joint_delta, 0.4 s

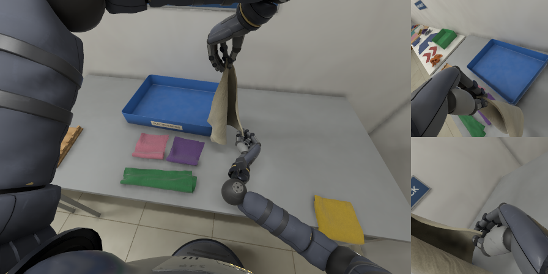R joints 18 20 -64 109 -60 -79 168, 526 -48 174, 90 43 -7, 43 -90 0, 0, tips 16 42 123, 21 57 125, 4 57 125, -12 53 122, -27 55 109. L joints 119 6 -102 77 88 -108 131, 572 32 408, 12 -6 -99, -42 -91 1, 0, tips 15 -40 125, 22 -53 126, 4 -51 126, -13 -46 121, -28 -49 109. Torso joints 791. Base. Head 10 52. Camera 124 13 645, 60 11 -79, 17 -98 0

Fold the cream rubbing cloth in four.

R531586506567579542420499t501512496i499492497m500496499r500499500l500500500 L506554500599446559493501t501479491i498513495m500506497l500499500 B500500500 E500500
